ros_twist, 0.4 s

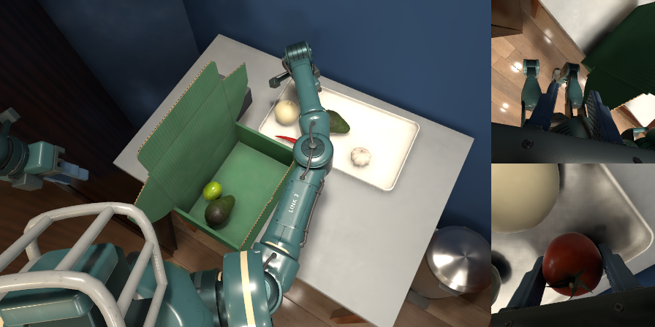R 631 -454 23, 7 -20 -98, 94 35 0, 61. L 312 104 333, 9 -28 -95, -8 -96 28, 36. Base. Camera -13 -271 946, 43 4 -90, -12 -99 -10

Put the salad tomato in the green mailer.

right_twist: {linear: {x: -0.002, y: 0.001, z: 0.128}, angular: {x: 0.02, y: -0.01, z: 0.00}}
right_gripper: {position: 0.058}
left_twist: {linear: {x: 0.000, y: 0.000, z: 0.000}, angular: {x: 0.00, y: 0.00, z: 0.00}}
left_gripper: {position: 0.036}
cmd_vel: {linear: {x: 0.000, y: 0.000}, angular: {z: 0.000}}
